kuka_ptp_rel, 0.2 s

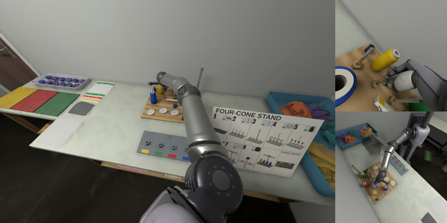R joints 98 46 42 38 97 45 -124, 607 -528 74, 0 0 -100, 56 -83 0, 0, tips 12 32 104, 20 44 106, 5 45 105, -9 35 51. Torso joints 728. Base. Head -45 49. Camera 106 -58 618, 46 -47 -75, -71 -70 0

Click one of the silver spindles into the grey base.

PTP_REL {A1 1.43, A2 0.39, A3 -0.17, A4 0.95, A5 -0.48, A6 0.83, A7 0.06}
